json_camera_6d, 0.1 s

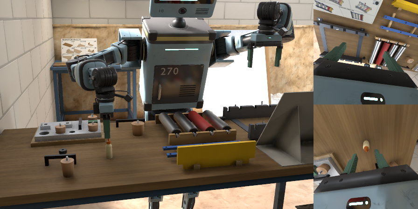R -185 103 1159, -1 96 27, 20 27 -94, 50. L 436 -165 1274, 0 96 27, -98 6 -19, 110. Base. Camera 1363, 1 -96 -27
{"right": {"position": [-0.185, 0.103, 1.159], "rotation": [0.979, -0.049, 0.199, 0.205, 0.266, -0.942], "gripper": 0.050}, "left": {"position": [0.436, -0.165, 1.274], "rotation": [0.202, 0.267, -0.942, -0.979, 0.055, -0.194], "gripper": 0.110}, "base": [0.000, 0.000, 0.000]}

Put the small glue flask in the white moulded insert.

{"right": {"position": [-0.180, 0.121, 1.162], "rotation": [0.979, -0.049, 0.199, 0.205, 0.266, -0.942], "gripper": 0.050}, "left": {"position": [0.436, -0.165, 1.274], "rotation": [0.202, 0.267, -0.942, -0.979, 0.055, -0.194], "gripper": 0.110}, "base": [0.000, 0.000, 0.000]}
